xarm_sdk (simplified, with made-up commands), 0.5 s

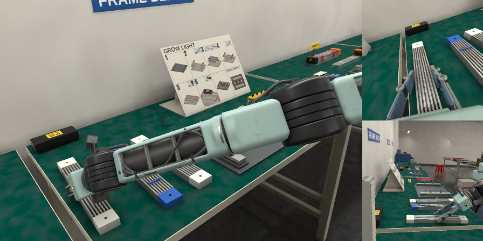R 634 548 830, 80 -5 -60, -6 -100 1, 49. Base. Camera -24 723 1302, 71 -56 -43, -63 -77 -5
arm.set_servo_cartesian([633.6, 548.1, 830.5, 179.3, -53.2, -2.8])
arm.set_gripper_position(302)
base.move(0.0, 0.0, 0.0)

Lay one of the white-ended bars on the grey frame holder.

arm.set_servo_cartesian([632.5, 545.5, 882.2, 179.5, -53.2, -3.1])
arm.set_gripper_position(233)
base.move(0.1, -0.1, 0.0)
